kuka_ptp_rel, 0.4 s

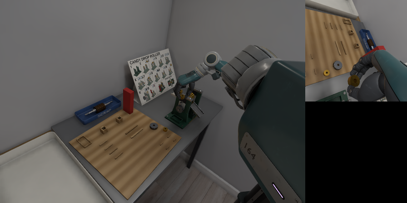R joints -53 10 85 115 87 -84 -53, 51 -513 228, 1 -1 -100, 100 -5 1, 18, tips 15 29 124, 23 63 125, 6 62 124, -10 42 56, -22 42 51. Torso joints 845. Base. Camera 351 146 703, -18 -78 -60, -98 14 11

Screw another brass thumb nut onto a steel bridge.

PTP_REL {A1 -2.65, A2 8.60, A3 7.13, A4 -24.21, A5 5.54, A6 -11.77, A7 -23.47}
GRIP(2.9)
